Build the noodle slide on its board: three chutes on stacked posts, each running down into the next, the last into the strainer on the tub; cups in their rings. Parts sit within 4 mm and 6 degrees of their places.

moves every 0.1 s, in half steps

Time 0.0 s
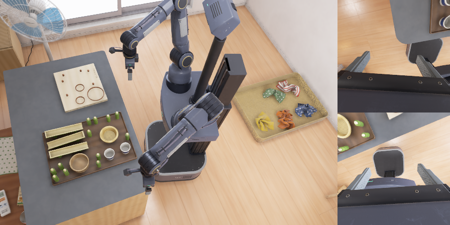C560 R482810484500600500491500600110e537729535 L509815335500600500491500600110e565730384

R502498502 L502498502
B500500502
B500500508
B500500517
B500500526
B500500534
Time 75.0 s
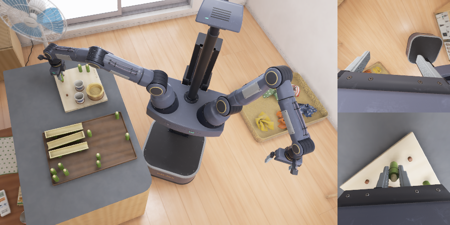C560 R376865506500600500514500599021e442777477 L669814358500600500404500529110e645730427

R502508500
R502508500
R502508502
R502508502
R502510500
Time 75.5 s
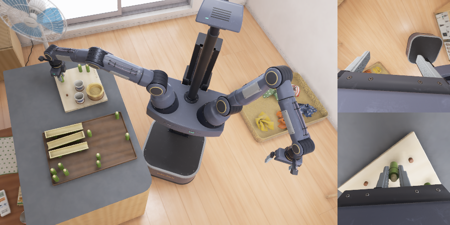C560 R376868506500600500514500599021e442778477 L669814358500600500404500529110e645730427

R502508500
R502506500
hold
hold
R500502500500500500519
hold
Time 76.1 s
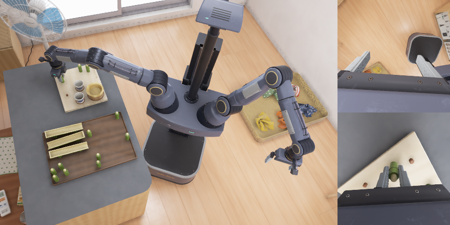C560 R376869506500600500514500599021e441779477 L669814358500600500404500529110e645730427

hold
hold
hold
R502498502500500500500
R502484502
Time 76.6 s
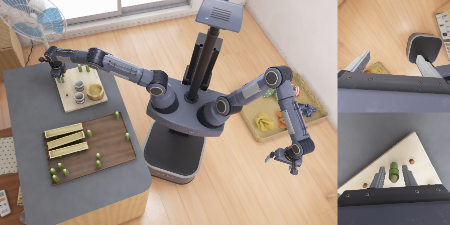C560 R376870506500600500514500599040e441779477 L669814358500600500404500529110e645730427

R502460502
R504432498
R506412492500498500500
R517412475500496500500
R534430447500494500500
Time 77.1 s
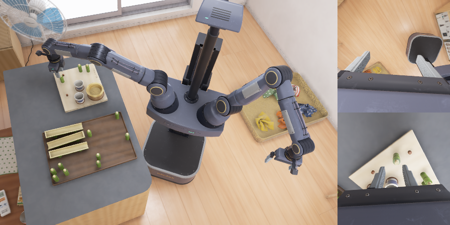C560 R378851502500600500512500599040e446769475 L669814358500600500404500529110e645730427

R549464426500492500500
R553488412500490500500
R555502408500488498500
R555508410500488498500
R557508408500488500500
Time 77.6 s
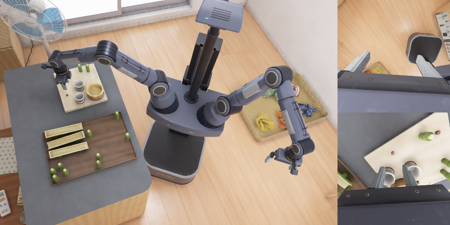C560 R392850479500600500502500600040e457753464 L669814358500600500404500529110e645730427

R555508410500490500500
R555506410498490500500
R557508408498488500500
R557508410500488498500
R555508410500490498500
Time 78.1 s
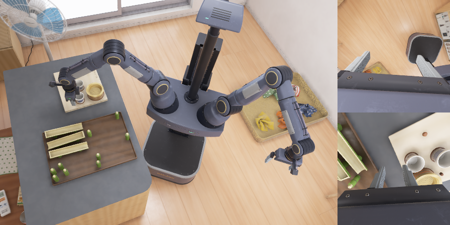C560 R406852455500600500492500600040e466744458 L669814358500600500404500529110e645730427

R553508410500490500500
R555508410500488500500
R557508410500488500500
R555508410498490500500
R555508410498490500500
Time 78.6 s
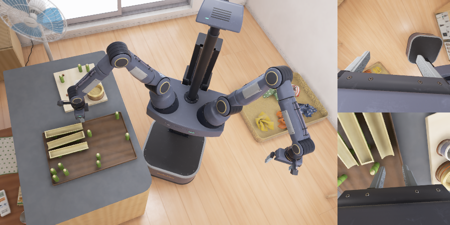C560 R421855430500600500482500598040e472741452 L669814357500600500404500529110e645730427

R551508416500490500500
R544510432500490498500
R530516455
R515518479498498500500
hold
